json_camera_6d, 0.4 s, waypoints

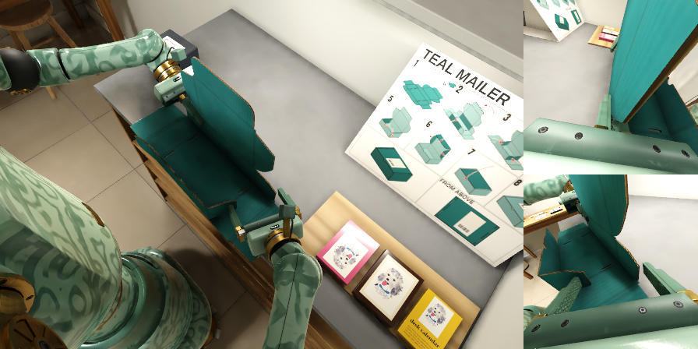R -10 64 691, -35 -54 76, 93 -30 22, 110. L -150 -141 768, 59 80 8, -74 58 -35, 3. Base. Camera 675, 4 -48 -88
{"right": {"position": [-0.010, 0.064, 0.691], "rotation": [-0.112, -0.784, -0.611, 0.928, -0.302, 0.217], "gripper": 0.110}, "left": {"position": [-0.150, -0.141, 0.768], "rotation": [0.324, -0.151, -0.934, -0.737, 0.578, -0.349], "gripper": 0.003}, "base": [0.000, 0.000, 0.000]}

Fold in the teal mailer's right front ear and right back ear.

{"right": {"position": [-0.052, 0.061, 0.694], "rotation": [-0.222, -0.730, -0.646, 0.778, -0.532, 0.334], "gripper": 0.067}, "left": {"position": [-0.151, -0.138, 0.773], "rotation": [0.325, -0.144, -0.935, -0.743, 0.573, -0.346], "gripper": 0.000}, "base": [0.000, 0.000, 0.000]}
